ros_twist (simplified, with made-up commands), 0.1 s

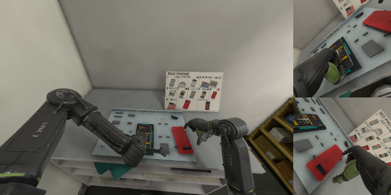R 423 -218 72, 1 1 -100, 90 43 1, 61, tips 15 -5 124, 15 98 125, 6 44 74, -10 40 66, -22 39 59. L 359 44 22, 3 -1 -100, -100 -1 -3, 0, tips 18 -39 101, 19 -57 102, 6 -43 72, -10 -40 64, -21 -39 58. Base. Camera 105 6 558, 79 6 -61, 7 -100 0

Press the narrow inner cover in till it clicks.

right_twist: {linear: {x: 0.000, y: 0.000, z: 0.000}, angular: {x: 0.00, y: 0.00, z: 0.00}}
right_gripper: {position: 0.061}
right_thumb: {thumb_x: 0.000, thumb_y: 0.000, thumb_z: 0.000}
right_index: {index_x: 0.000, index_y: 0.000, index_z: 0.000}
right_middle: {middle_x: 0.000, middle_y: 0.000, middle_z: 0.000}
right_ring: {ring_x: 0.000, ring_y: 0.000, ring_z: 0.000}
right_little: {little_x: 0.000, little_y: 0.000, little_z: 0.000}
left_twist: {linear: {x: 0.001, y: 0.007, z: -0.011}, angular: {x: 0.00, y: 0.00, z: 0.00}}
left_gripper: {position: 0.000}
left_thumb: {thumb_x: 0.004, thumb_y: 0.009, thumb_z: 0.012}
left_index: {index_x: -0.003, index_y: -0.018, index_z: 0.002}
left_middle: {middle_x: 0.000, middle_y: 0.000, middle_z: -0.014}
left_ring: {ring_x: 0.000, ring_y: 0.001, ring_z: -0.013}
left_little: {little_x: 0.001, little_y: 0.000, little_z: -0.013}
cmd_vel: {linear: {x: 0.000, y: 0.000}, angular: {z: 0.00}}
